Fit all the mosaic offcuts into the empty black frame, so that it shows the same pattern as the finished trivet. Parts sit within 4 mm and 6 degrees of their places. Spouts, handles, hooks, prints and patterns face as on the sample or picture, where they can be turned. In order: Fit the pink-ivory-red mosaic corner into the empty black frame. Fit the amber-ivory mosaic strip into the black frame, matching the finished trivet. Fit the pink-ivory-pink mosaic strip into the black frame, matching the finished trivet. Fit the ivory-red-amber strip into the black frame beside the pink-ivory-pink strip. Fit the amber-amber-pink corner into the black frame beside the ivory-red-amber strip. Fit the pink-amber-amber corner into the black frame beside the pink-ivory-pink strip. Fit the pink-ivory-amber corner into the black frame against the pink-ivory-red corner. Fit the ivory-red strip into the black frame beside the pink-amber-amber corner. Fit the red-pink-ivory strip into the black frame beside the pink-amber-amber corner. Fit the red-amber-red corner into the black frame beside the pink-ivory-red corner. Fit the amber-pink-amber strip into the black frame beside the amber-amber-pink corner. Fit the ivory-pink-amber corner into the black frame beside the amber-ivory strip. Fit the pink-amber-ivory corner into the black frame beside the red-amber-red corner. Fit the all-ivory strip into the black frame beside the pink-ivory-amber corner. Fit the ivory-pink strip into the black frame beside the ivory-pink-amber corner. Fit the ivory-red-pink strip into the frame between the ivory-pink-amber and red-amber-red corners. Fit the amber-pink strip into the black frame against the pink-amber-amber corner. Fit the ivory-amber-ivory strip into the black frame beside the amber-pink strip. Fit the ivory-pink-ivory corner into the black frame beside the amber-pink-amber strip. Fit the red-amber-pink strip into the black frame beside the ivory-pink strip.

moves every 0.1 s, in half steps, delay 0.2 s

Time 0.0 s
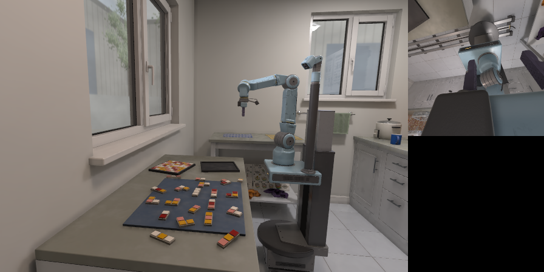C507 R567523652499600499515501599072e649463654

hold
B500502500
B500506500
B500512500
B500519500
B500525500
B500531500
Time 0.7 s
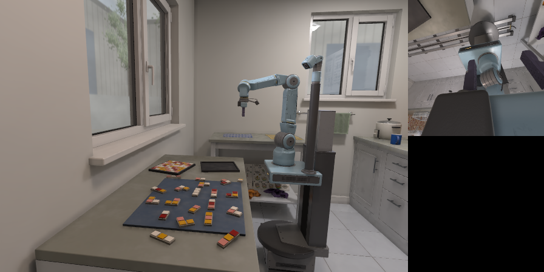C507 R567523648499600499515501599072e649463652

B500537500
B500542500
B500547499
B500552499
B500556500
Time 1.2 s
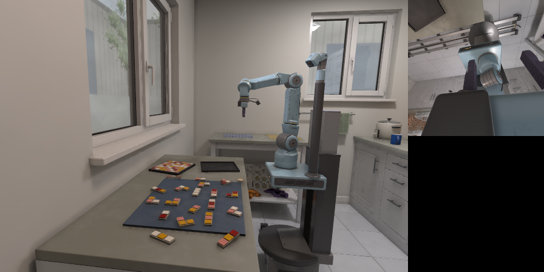C507 R564523630499600499515501599072e646463634

B500559500
B500563500
B499565500
B499567500
B500570499
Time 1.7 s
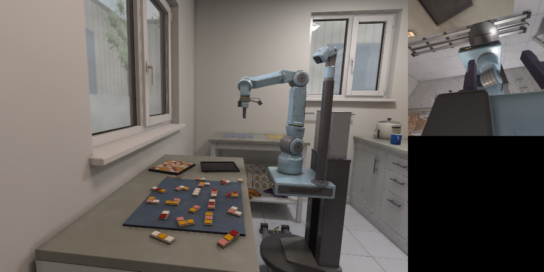C507 R559523598499600499515501599072e641463603

B500570499
B500570500
B500570500
B500569500
B499569500
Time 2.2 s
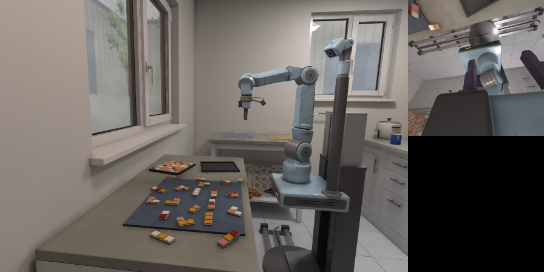C507 R553523560499600499515501599072e636463566

B499568500
B500566499
B500562499
B500559500
B500556500
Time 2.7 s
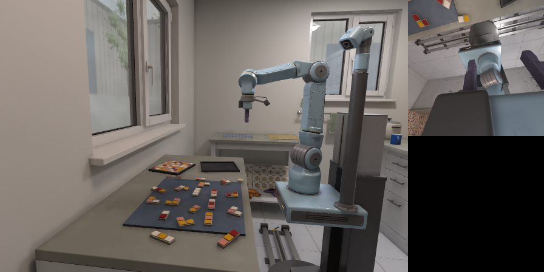C507 R548523524499600499515501599072e630463529

B499551500
B499547500
B500542500
B500536500
B500531499
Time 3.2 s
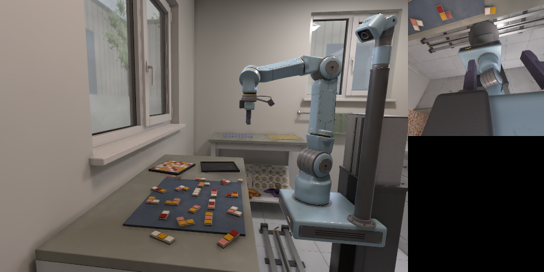C507 R544523495499600499515501599072e626463500

B500524500
B500518500
B500512500
B500507500
hold
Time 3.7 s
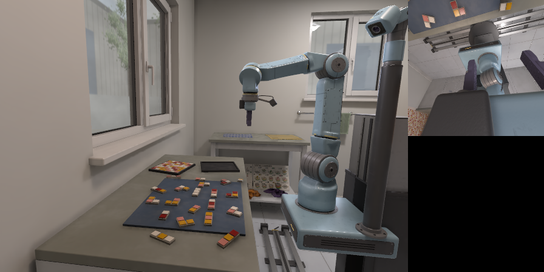C507 R542523482499600499515501599072e623463485

hold
hold
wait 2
R500504500
R500512500500500500460
R499528503500502500500
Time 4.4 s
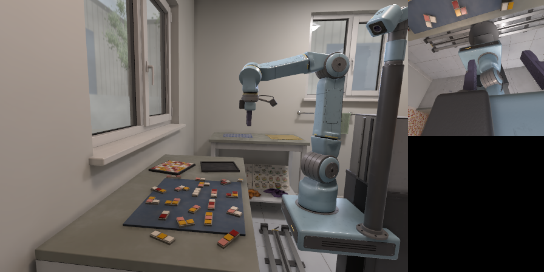C507 R541523481499600499515501599072e623463483

R494548506500506500500
R485568517500512500500
R476586530500522500500
R465592545500534500500
R454596554500542500500
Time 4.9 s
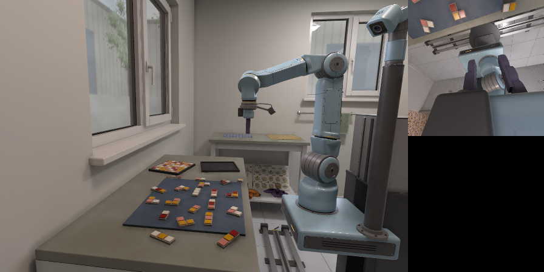C507 R540533483499600499520501598032e620463482

R447596561501548502500
R449594564501550502500
R450594562501548502500
R450594559500546500500
R458594549500538500500
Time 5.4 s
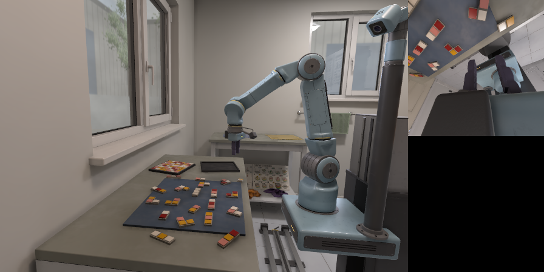C507 R528559497499600499556501583032e595465478

R471586536501528502500
R483572521501518502500
R490558511
R498536504500502500500
R500516500
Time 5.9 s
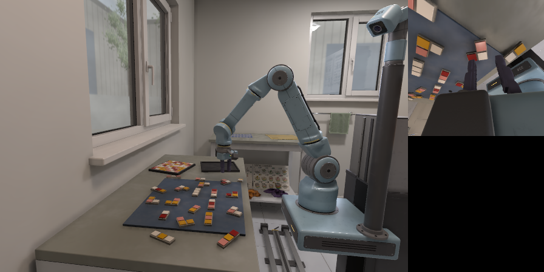C507 R518583509499600500579501562032e569475480

hold
hold
hold
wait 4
R499504498
R499508498
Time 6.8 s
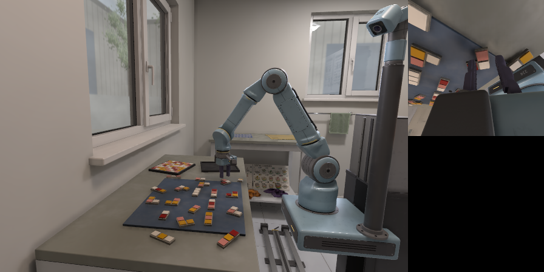C507 R517588509499600500579501561032e565477481

R499512498
R499514498
R499514498
R500512500
R500508500
